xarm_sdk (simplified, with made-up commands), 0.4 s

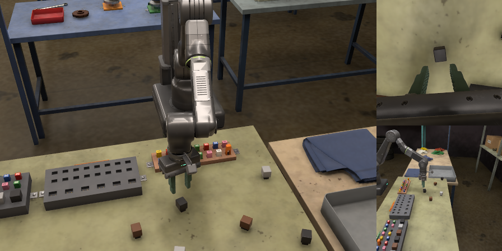R 615 -159 86, -1 0 -100, 24 -97 0, 38. Base. Camera 1478 -339 971, -78 18 -60, 23 97 0
arm.set_servo_cartesian([614.6, -159.3, 85.8, -179.9, 0.5, 14.0])
arm.set_gripper_position(295)
base.move(0.0, 0.0, 0.0)

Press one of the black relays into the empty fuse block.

arm.set_servo_cartesian([628.6, -158.6, 65.9, -180.1, 0.1, 15.5])
